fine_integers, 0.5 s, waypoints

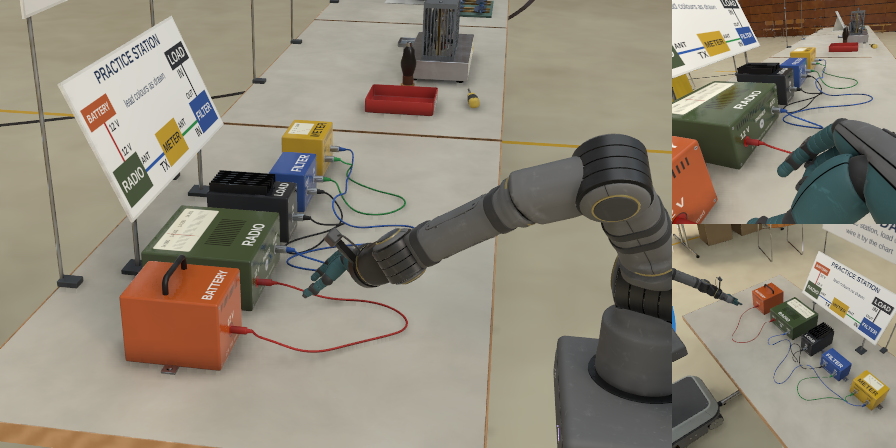R 559 -39 137, 75 -2 -66, -3 -100 0, 27, tips 13 12 105, 13 66 106, 6 36 62. Base. Camera 294 1239 821, 16 -90 -41, -98 -18 1
55929,-3926,13724,28472,-329,12920,2658,1280,1212,10472,1255,6613,10579,559,3647,6202,0,0,0

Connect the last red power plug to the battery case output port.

done
